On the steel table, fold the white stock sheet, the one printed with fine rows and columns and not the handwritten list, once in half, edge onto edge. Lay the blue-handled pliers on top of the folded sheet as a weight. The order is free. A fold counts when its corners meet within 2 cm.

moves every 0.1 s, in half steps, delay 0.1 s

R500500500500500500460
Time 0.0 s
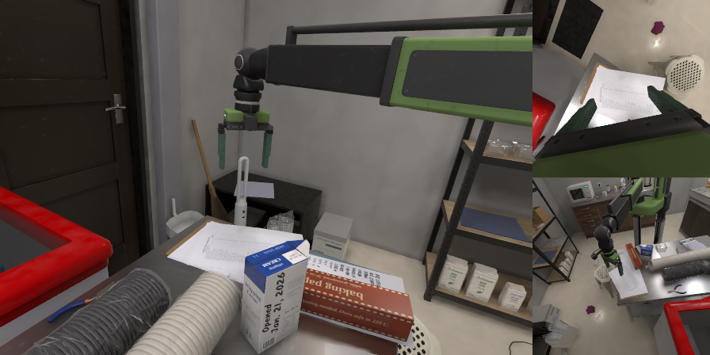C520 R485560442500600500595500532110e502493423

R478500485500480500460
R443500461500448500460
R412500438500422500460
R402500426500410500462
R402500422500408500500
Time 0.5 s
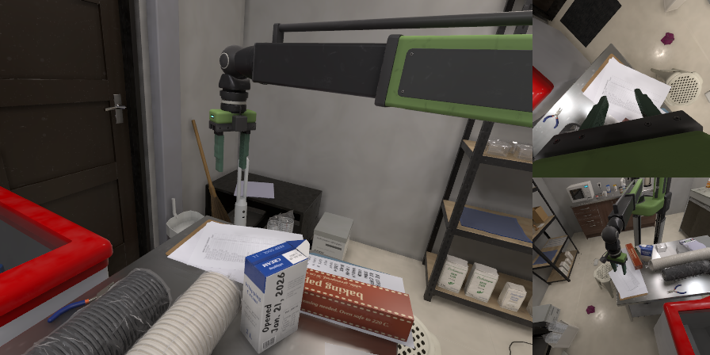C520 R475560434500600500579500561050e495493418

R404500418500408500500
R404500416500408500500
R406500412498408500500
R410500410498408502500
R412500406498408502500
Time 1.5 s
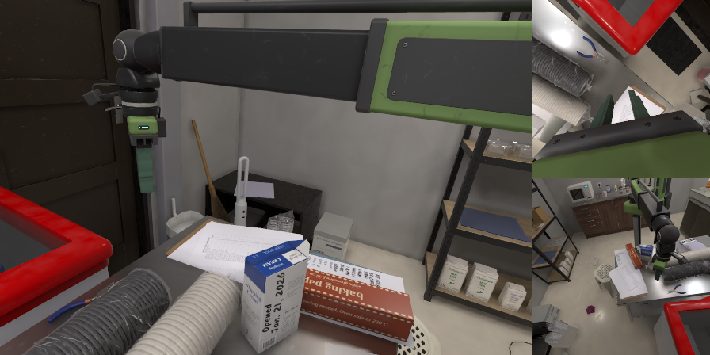C520 R435560393500600500450500586034e458493383

R429500392498408500500
R438500401498418502500
R452500417500434502500
R469500445500456502500
R485500472500478500500
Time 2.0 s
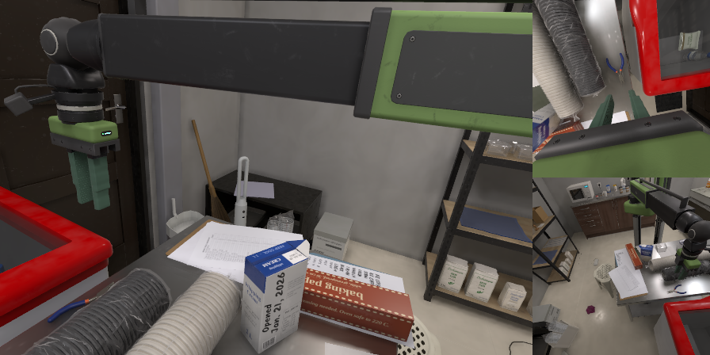C520 R421560371500600500408500540034e445493364

hold
hold
hold
R500504500
R500514500e502514502
R500528500e502528502
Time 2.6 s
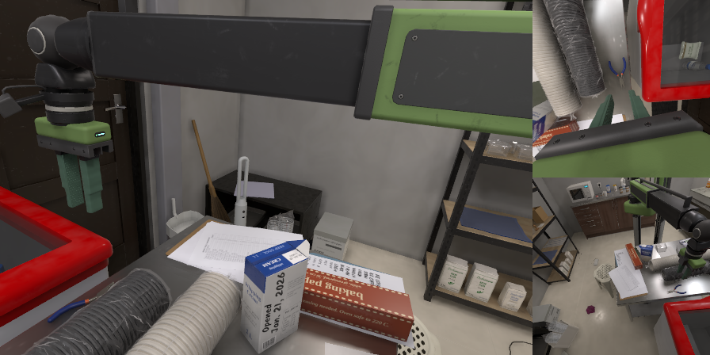C520 R420560369500600500406500535034e443493361

R500544500e502540502
R500558502e500550502
R500568502e500554502
R500568500e500554502
R500566500e500554500
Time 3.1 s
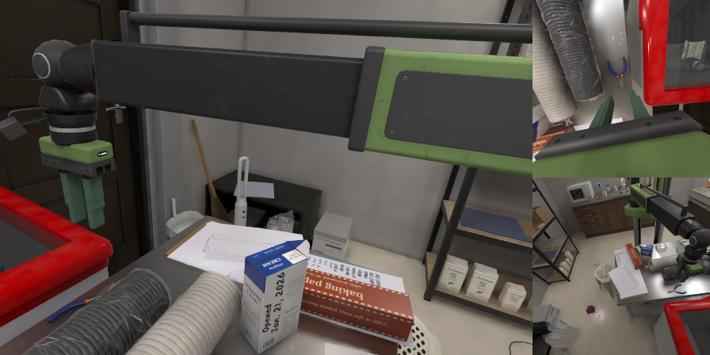C520 R420570369500600500406500535034e443503361

R500566500e500554500
R500566500e500554500
R500566500e500554500
R500568500e500554500
R500566500e500554502
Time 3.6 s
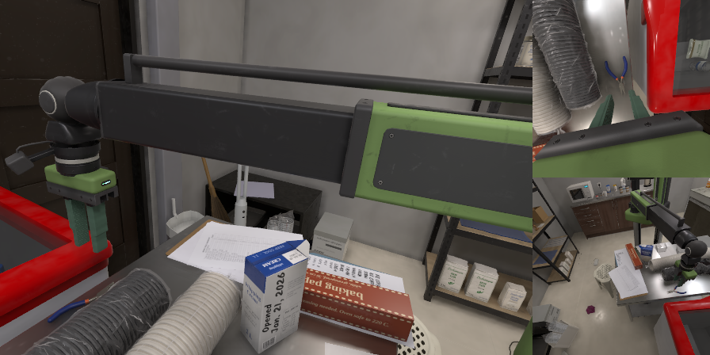C520 R420582369500600500406500535034e443515361

R500566500e500554502
R500558500e500554502
R500546500e500546502
R500528500e500528502
hold
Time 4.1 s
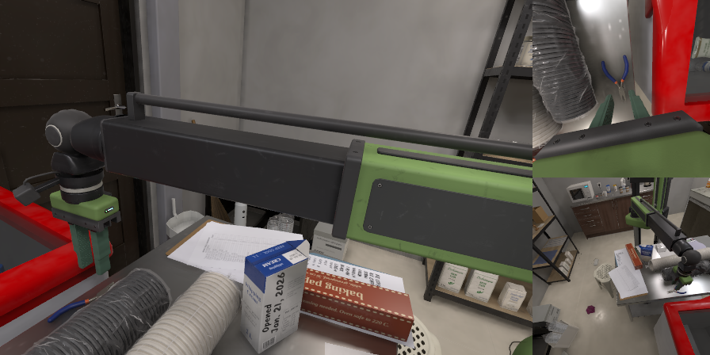C520 R420594369500600500406500535034e443527361

hold
hold
R500500504
R500500506
R500500506500502500500
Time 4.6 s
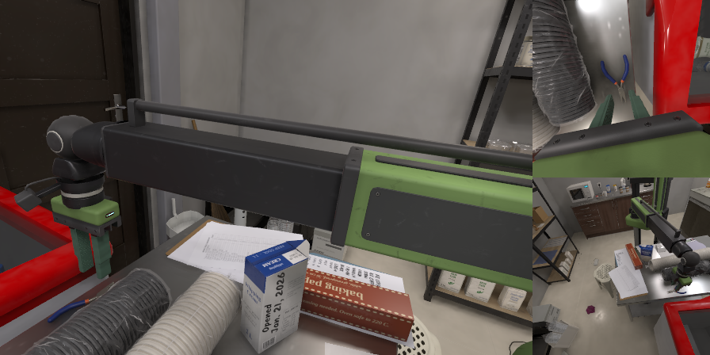C520 R420596370500600500406500535034e443529361

hold
hold
hold
R500504500
R500516500e502518502
R500536500e502534502
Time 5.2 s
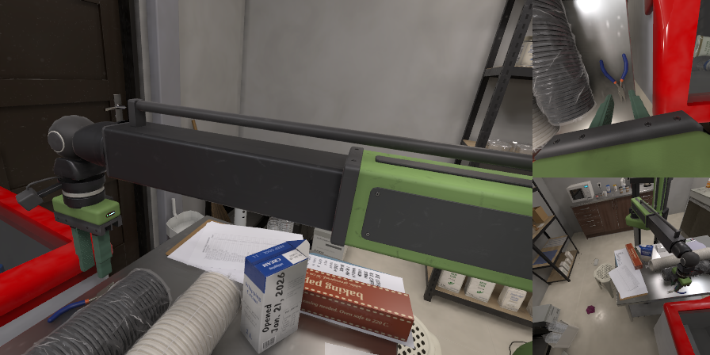C520 R420596370500600500407500535034e443529361

R500552500e502548502
R500562500e502554502
R500562500e502554502
R500556500e502554502
R500542500e502542502
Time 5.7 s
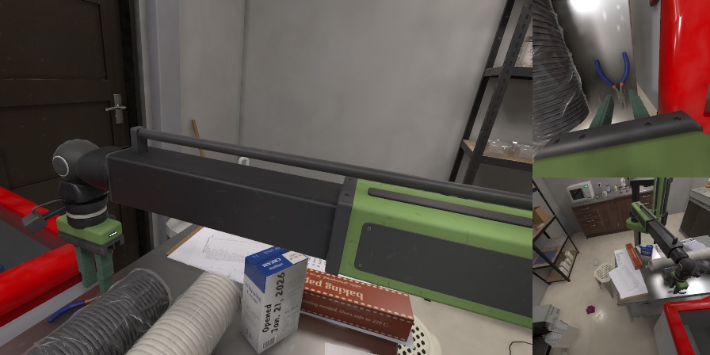C520 R420607370500600500407500535034e443539361

hold
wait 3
R500500500
hold
R500500500500500500492
hold
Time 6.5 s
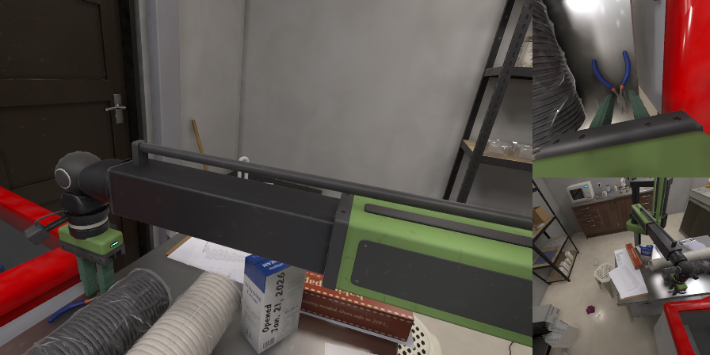C520 R420611370500600500407500535034e443544361

hold
R500500500500500500492
hold
R500500500500500500492
hold
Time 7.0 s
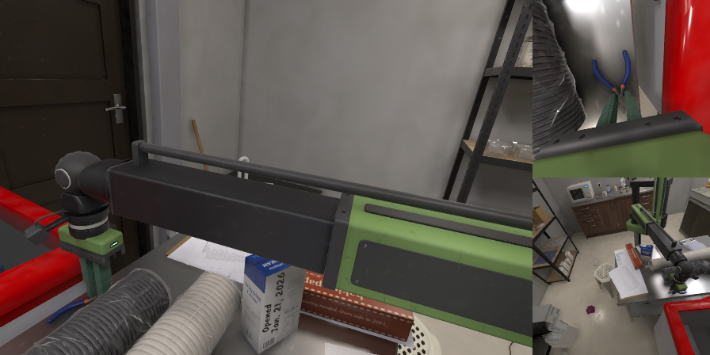C520 R420611370500600500407500535018e443544361

hold
hold
R500500500500500500494
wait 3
R500498500
R500488500e502488502
R500470500e502470502
R500452500e502456502
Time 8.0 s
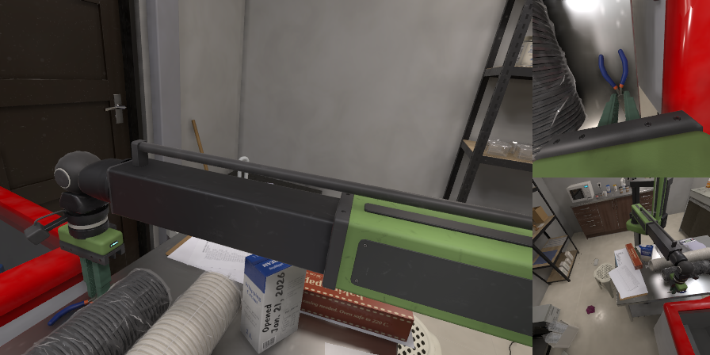C520 R420611370500600500407500535014e443543361

R500436500e502448502
R500430500e502446502
R500432500e502446502
R500434500e502446502
R500436500e502446502
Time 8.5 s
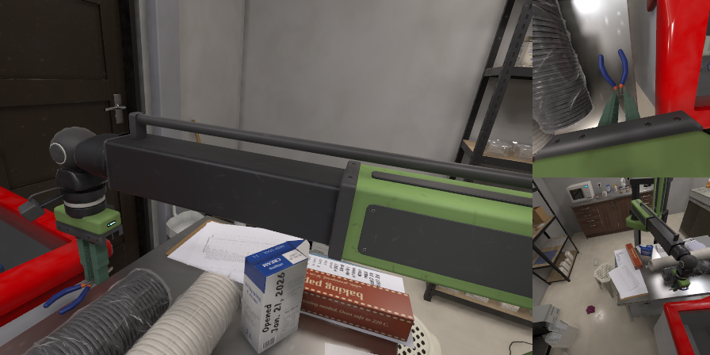C520 R420599370500600500407500535014e443532361

R500444500e502446502
R500462500e502462502
hold
hold
hold
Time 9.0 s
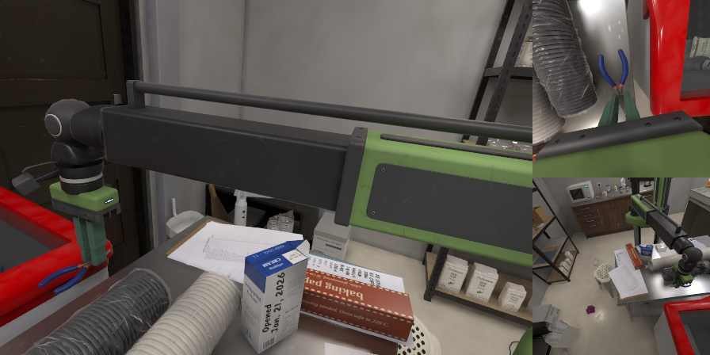C520 R420589370500600500407500535014e443522361

hold
R506498506498504500500
R535500533498530502500
R566500562500558502500
R592500582500578500500
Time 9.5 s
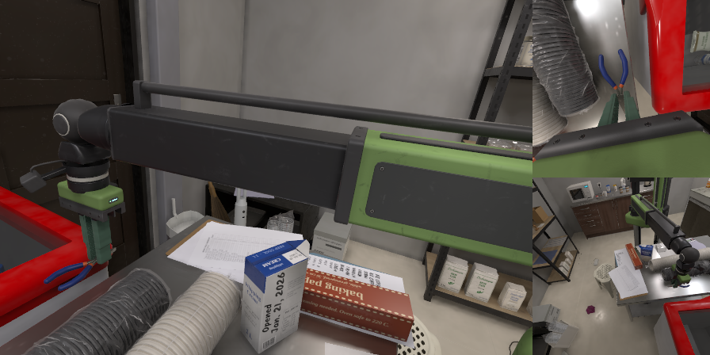C520 R423589373500600500411500545014e445522363

R600498584500584500500
R602498582500586498500
R604498578500586498500
R606500573500586498500
R608500569500586500500
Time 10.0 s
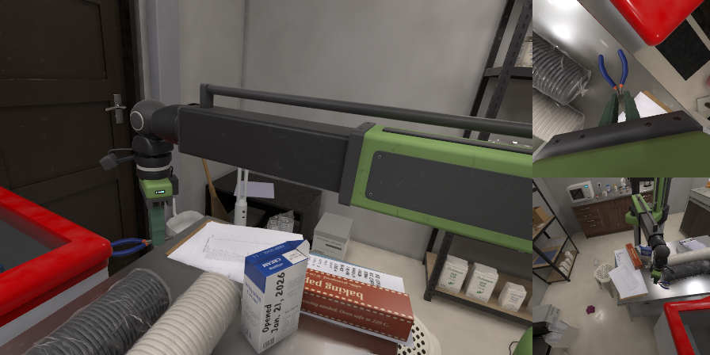C520 R445589392499600500457500590014e466522378

R608500565500586500500
R608500561500586498500
R609500557500586498500
R609500553500586498500
R611500549500588500500
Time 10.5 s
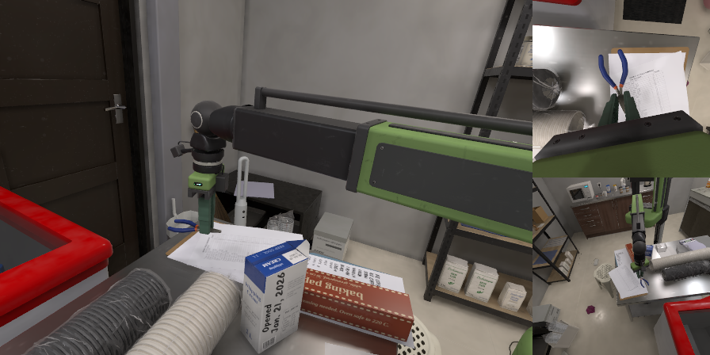C520 R470589406499600500523500597014e488522390

R609500545500588500500
R611500539500586498500
R611500535500586498500
R611500531500586498500
R609500529500586500500
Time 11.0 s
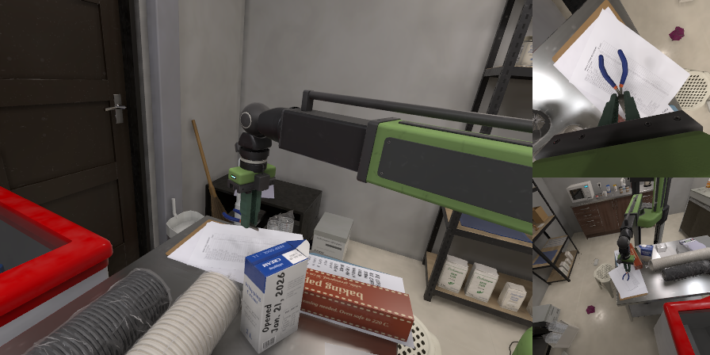C520 R495589415500600500579500561014e511522397

R609500523500586500500
R607500519502584498500
R590500514500572498500
R568500510500554498500
R538500505500532500500
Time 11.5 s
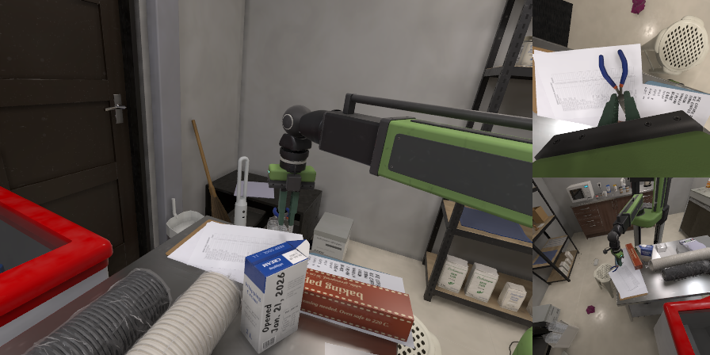C520 R517589420500600500600500503014e532522400

hold
hold
R500500502
hold
hold
hold
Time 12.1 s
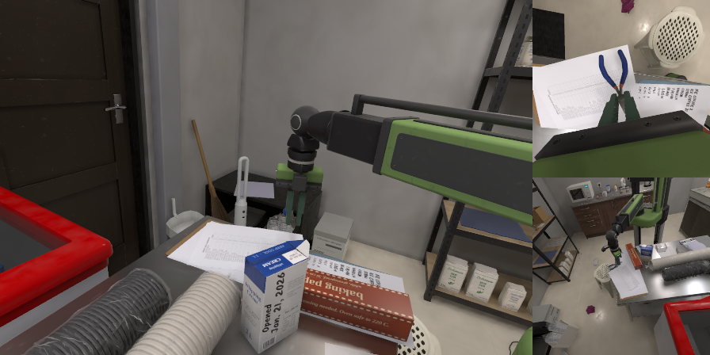C520 R521589421500600500600500494014e536522401

R500504500
R500516500e498518498
R500534500e498534498
R500552500e498546498
R500564500e498554498
R500566500e498554498
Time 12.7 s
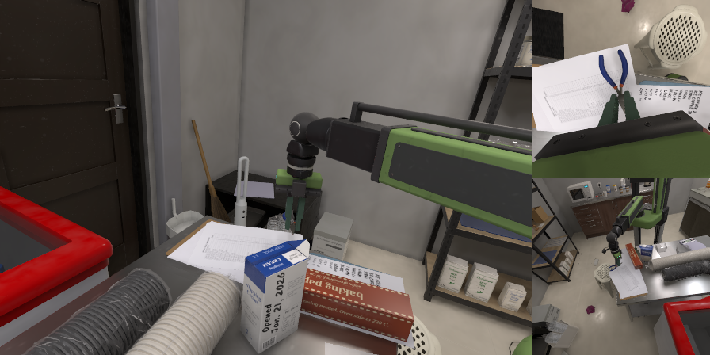C520 R521594421500600500600500494014e536527401

R500566500e498554498
R500566500e500554498
R500560500e500554498
R500544500e500546498
Re498526498
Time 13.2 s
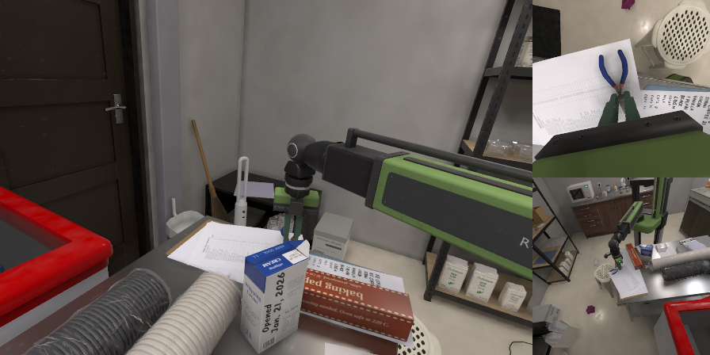C520 R521607420500600500600500494014e536540400

R500508500
hold
hold
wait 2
R500500500500500500518
hold
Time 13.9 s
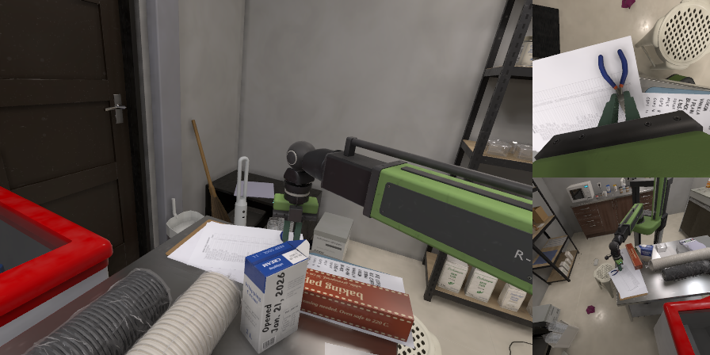C520 R521610420500600500600500494014e536543400

hold
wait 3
R500496500
R500486500e498486500
R500470500e498470500
R500458500e498458500
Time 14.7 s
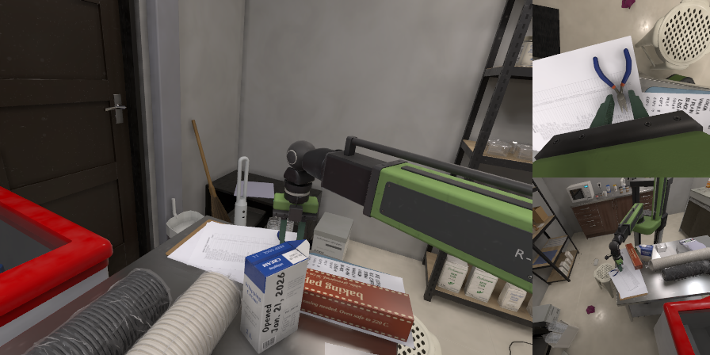C520 R521609420500600500600500494032e536542400

R500458500e498458500
R500472500e498472500
hold
hold
hold
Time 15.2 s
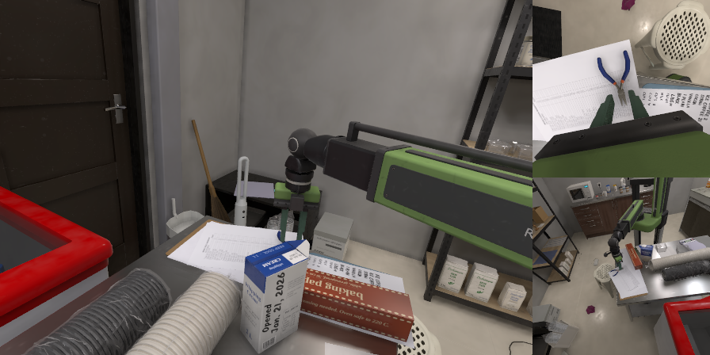C520 R521602420500600500600500494032e536535400

R483498530495490522540
R465490561489480546540
R462476579488474562540
R468458577488472566540
R482440564488472568540
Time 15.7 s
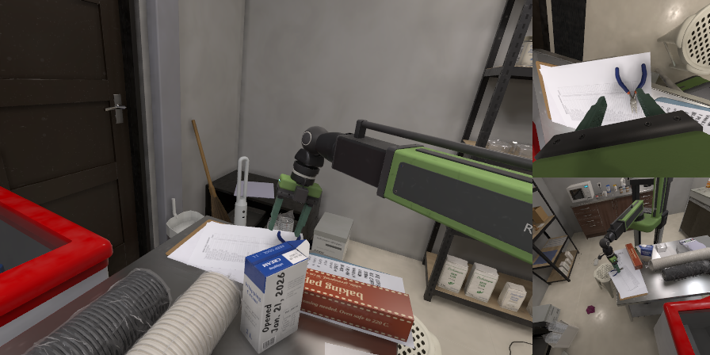C520 R515600430474596493596526505072e544535411

R499424556486472568531
R517412548486472568500
R535398539486472568500
R555386531486474568500
R575378522486474568500
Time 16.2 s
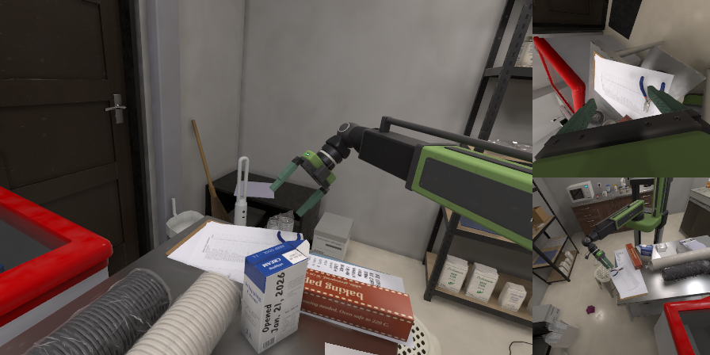C520 R518582442433570473568572518110e567535434

R584384514487476560500
R562420506491482540500
R532460501
hold
hold
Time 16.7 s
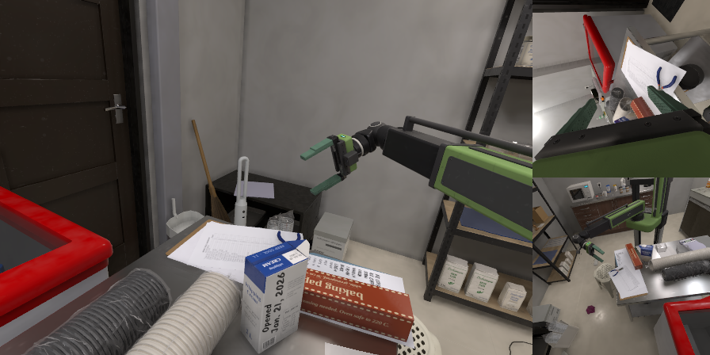C520 R531564444419543459538590519110e589535447

hold
R524470493500504516500
R546444489499508530500
R556434487499510534500
R546444489499508526500
R526464493500504516500
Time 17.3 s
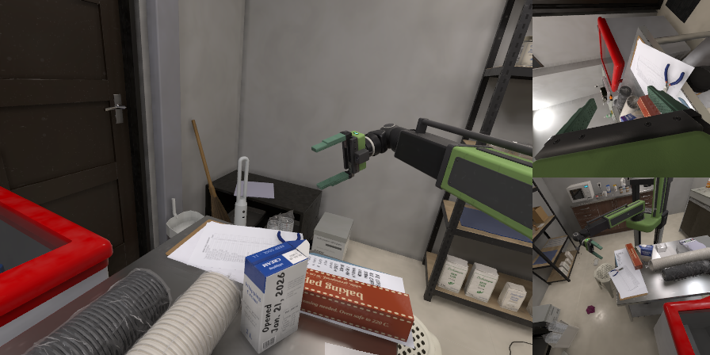C520 R537556443413531462526595518110e598536443

R512482496
hold
hold
hold
R500502500
R500510500e500512498
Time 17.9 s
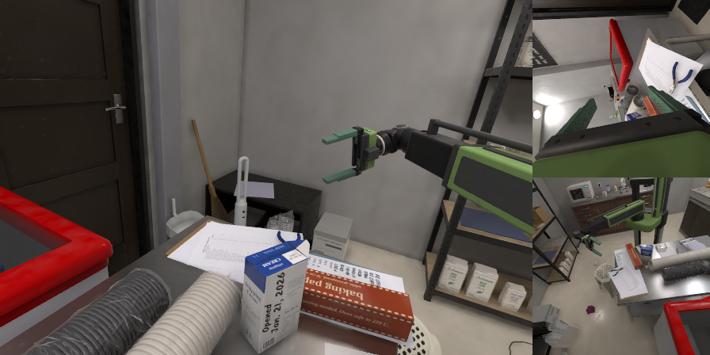C520 R540552442410525464520596517110e602535441

R500522500e502522498
R500534500e502536498
R500546500e500544498
R500556500e500550498
R500568500e498554498
